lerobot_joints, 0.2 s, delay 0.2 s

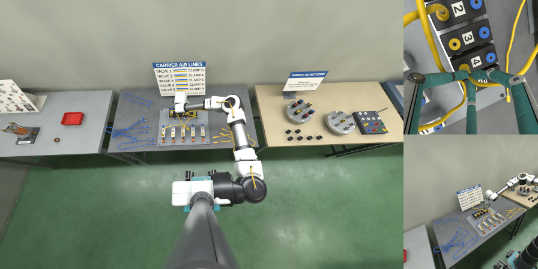R joints 94 0 -120 80 83 -64 134, 647 87 109, 25 -9 -96, 63 -74 23, 2, tips 0 -10 198, 5 3 199, -4 4 199. Torso joints 502. Base. Head -2 69. Camera 30 -6 1141, 36 -1 -93, -4 -100 0
{"j1.pos": 93.8, "j2.pos": 0.4, "j3.pos": -120.3, "j4.pos": 80.4, "j5.pos": 82.6, "j6.pos": -63.9, "j7.pos": 133.5, "grip.pos": 1, "thumb_x.pos": 0.0, "thumb_y.pos": -10.0, "thumb_z.pos": 198.5, "index_x.pos": 5.5, "index_y.pos": 3.3, "index_z.pos": 199.3, "middle_x.pos": -4.1, "middle_y.pos": 4.3, "middle_z.pos": 199.0, "t1.pos": 502.0, "forward.pos": 0.0, "left.pos": 0.0, "turn_left.pos": 0.0, "pan.pos": -2.1, "tilt.pos": 68.8}

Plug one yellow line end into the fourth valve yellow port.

{"j1.pos": 92.7, "j2.pos": 0.0, "j3.pos": -120.8, "j4.pos": 79.4, "j5.pos": 82.3, "j6.pos": -63.4, "j7.pos": 133.3, "grip.pos": 11, "thumb_x.pos": 0.0, "thumb_y.pos": 6.4, "thumb_z.pos": 192.7, "index_x.pos": -17.5, "index_y.pos": -10.8, "index_z.pos": 188.4, "middle_x.pos": 17.5, "middle_y.pos": -10.1, "middle_z.pos": 188.1, "t1.pos": 501.7, "forward.pos": 0.0, "left.pos": 0.1, "turn_left.pos": 0.0, "pan.pos": -2.1, "tilt.pos": 68.8}
